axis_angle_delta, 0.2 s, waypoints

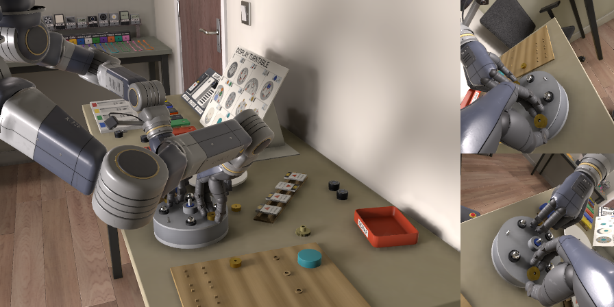R 468 -46 65, 0 0 -100, -41 91 0, 25, tips 16 27 124, 24 68 125, 6 67 124, -10 41 59, -21 40 54. L 381 57 64, -1 0 -100, -41 91 0, 27, tips 15 -26 124, 24 -69 125, 6 -67 125, -10 -42 61, -22 -40 55. Base. Camera 344 -1062 596, 15 92 -36, 99 -17 -2

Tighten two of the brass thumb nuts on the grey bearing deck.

right position: 0.0 0.1 0.0; rotation: 0.00 0.00 1.00 22.0; gripper: 2.6; thumb: 0.0 -0.1 0.0; index: 0.0 -0.1 0.0; middle: 0.0 0.1 0.1; ring: 0.0 -0.1 0.4; little: 0.0 0.0 0.2
left position: 0.1 0.0 0.0; rotation: 0.00 0.00 1.00 22.0; gripper: 2.7; thumb: 0.0 0.0 0.0; index: -0.1 0.0 -0.1; middle: 0.0 0.0 0.0; ring: 0.0 0.0 0.2; little: 0.0 0.0 0.2
base: 0.0 0.0 0.0
